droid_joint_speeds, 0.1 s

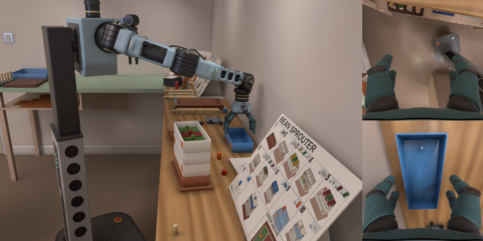R joints 67 46 -82 53 83 -74 -146, 560 -402 74, -1 0 -100, -89 46 1, 104, tips 19 -60 131, 19 60 131, -19 60 131, -19 -60 131. L joints 34 80 -19 133 94 -107 118, 343 309 302, 0 0 -100, -34 -94 0, 112, tips 19 66 131, 19 -66 131, -19 -66 131, -19 66 131. Torso joints 825. Base. Camera -284 -1367 543, 47 82 -32, 87 -49 1

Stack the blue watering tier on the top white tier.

[0.00, -0.02, 0.00, -0.03, 0.00, 0.00, -0.01, 0.07, 0.000, 0.000, 0.000, 0.000, 0.000, 0.000, 0.000, 0.000, 0.000, 0.000, 0.000, 0.000, 0.01, -0.02, -0.01, -0.02, -0.01, -0.01, -0.01, 0.00, 0.000, 0.000, 0.000, 0.000, 0.000, 0.000, 0.000, 0.000, 0.000, 0.000, 0.000, 0.000, 0.000, 0.000, 0.000, 0.00]
